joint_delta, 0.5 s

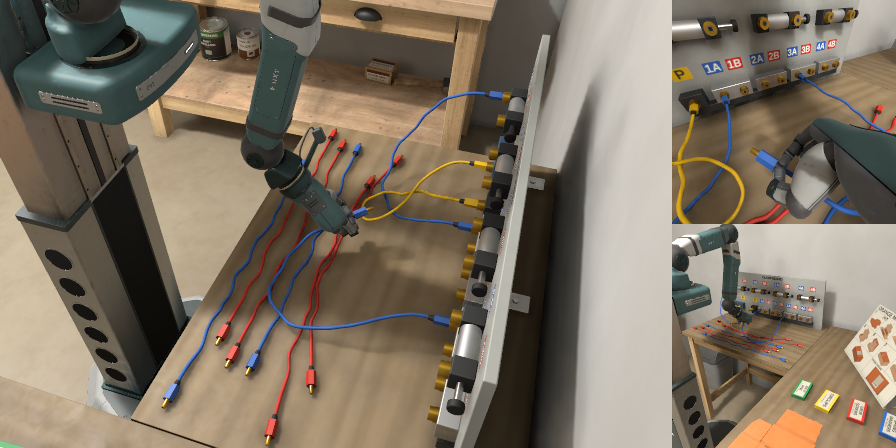R joints -2 68 128 -58 67, 480 48 61, 34 56 -75, 65 -72 -24, 0, tips 20 34 107, 19 51 109, 7 46 62. Torso joints 862. Base. Camera 694 -741 874, -21 67 -71, 95 30 0

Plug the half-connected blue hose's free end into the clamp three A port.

R452367469753729500t499513493i503486490m500500500 B500500500
